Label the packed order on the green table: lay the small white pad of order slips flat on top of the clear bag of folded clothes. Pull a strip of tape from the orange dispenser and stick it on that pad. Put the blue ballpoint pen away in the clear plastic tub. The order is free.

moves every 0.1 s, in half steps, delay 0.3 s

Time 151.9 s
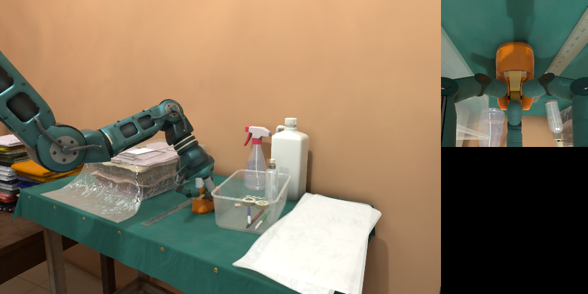C512 R489579456520588543440476576020t500482637i516509637m484509636e420534399

Rt500505500i496497500
Rt500504500i495497500m504498500
Rt500504500i495497500m504498500
Rt500500499i500500499m504497500
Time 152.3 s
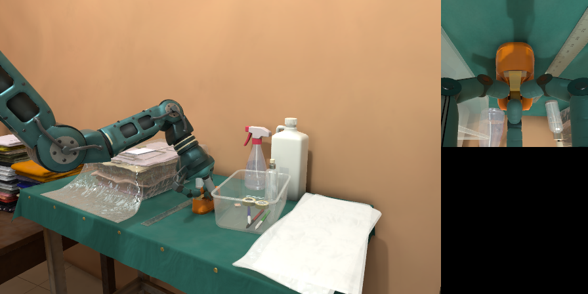C512 R489579456520588543440476576013t500485637i513508637m487507636e420534399

Rt500500499m504497500
Rm505497500
Rt500501500i498499499m501500499
Rt500503498i495497497m502499497
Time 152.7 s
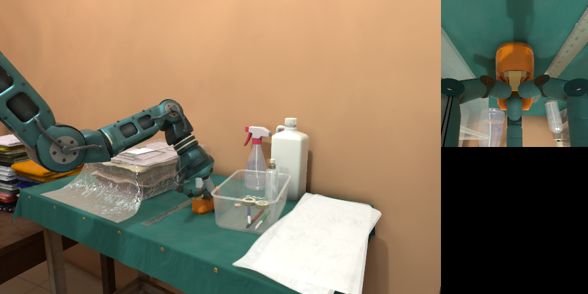C512 R488579456520588543440476576008t500487637i512507637m492505637e420534399

Rt500504498i494497497m502499497
R500500500t500503498
hold
hold
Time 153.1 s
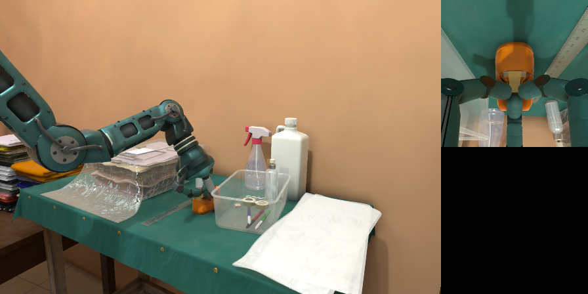C512 R488579456519588543440476576005t500487636i512507636m495503635e420534399

R500502500496500503500
R500502502489500505500
R502502502487500506500
R502502502487500506500
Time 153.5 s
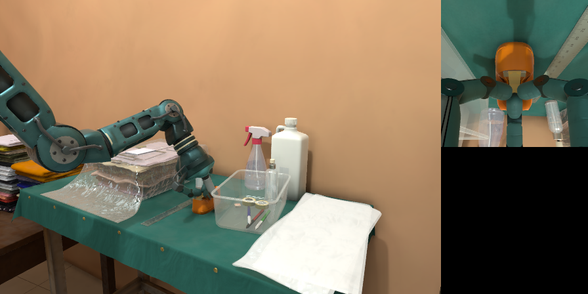C512 R488579456520588543440477576003t500488636i511506636m496502634e420534399

R502502502489500505500t500503499
R502502502487500504500
R502502502487500504500
R502504502489500507500t500503498i495497497
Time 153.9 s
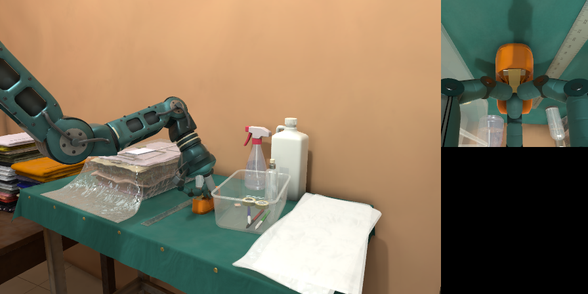C512 R488579456516593535441481578003t500488636i511506636m496502634e423531403

R500502500493500505500
R500500500
R500496500
R500490500
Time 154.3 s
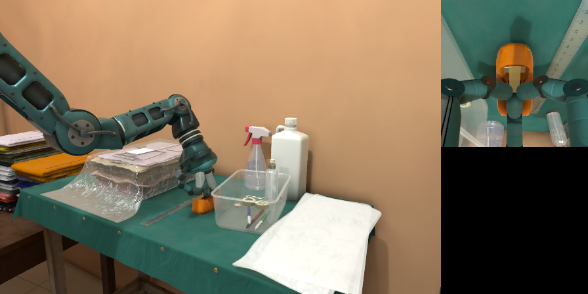C512 R488578456513595528441485579002t500488636i510506636m496502634e425527407

hold
hold
hold
hold
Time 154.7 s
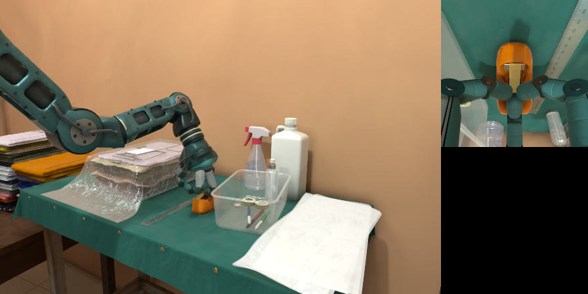C512 R488577456512596527441485579003t500488636i510506636m496503634e426527407

R497494494496500501500
R492490483492500503500
R486488470485500506500
R481492457481500510500
R477496445477500509500
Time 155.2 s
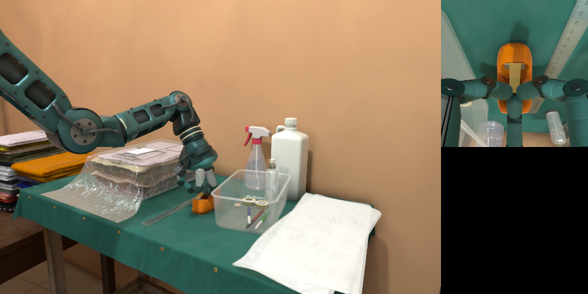C512 R488576455511596525441486580003t500488636i510506636m496503634e426526407

R470502434479500509500
R465502427483500508500
R465498425
R469492442504500499500
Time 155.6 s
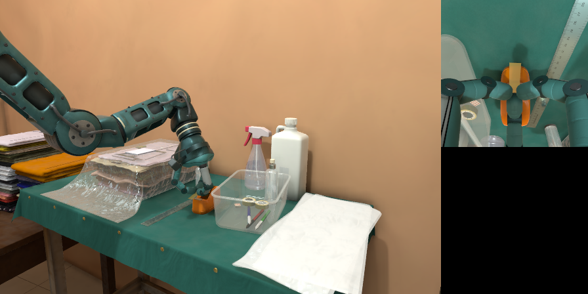C512 R484575446506599512442494581003t500488636i510506636m496503634e425527407

R473488456510500497500
R484476484517500492500
R491474495515500492500
R494482499511500495500
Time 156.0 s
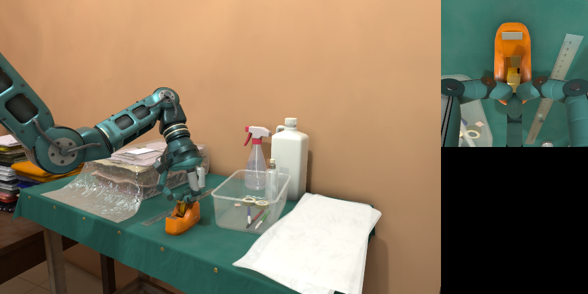C512 R477574432505599510442495581002t500488636i510506636m496502634e420534399

hold
hold
hold
hold
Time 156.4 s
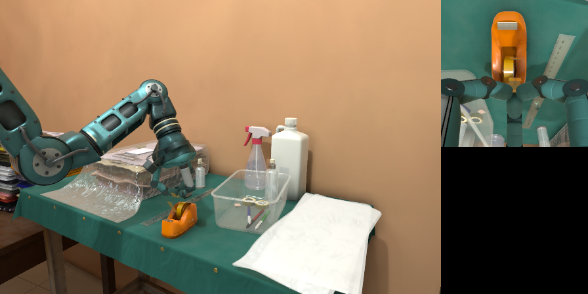C512 R475570431509598519441490580002t500488636i510506636m496502634e415538393

hold
R497482510502490496500
R492460517507480495500
R487442524511470493500
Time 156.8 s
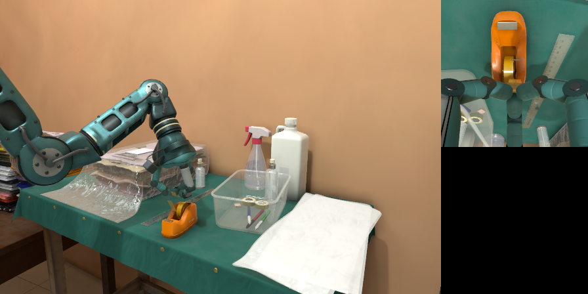C512 R475570431509598519441490580002t500488636i510506636m496502634e416538393

R484436528513466492500
R481434534513462492500
R479436540513462492500
R474444547513462494500
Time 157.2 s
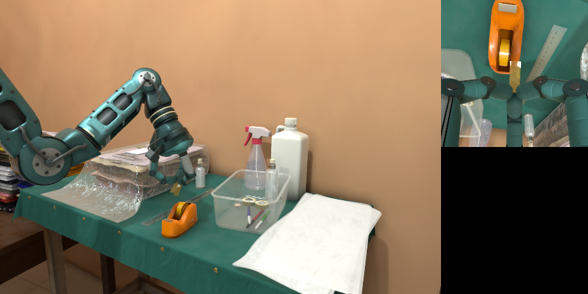C512 R474562435509596525430488570002t500488636i510506636m496502634e415538394

R471454553513462496500
R466466560512462498500
R463478566510462497500
R461490570510462499500
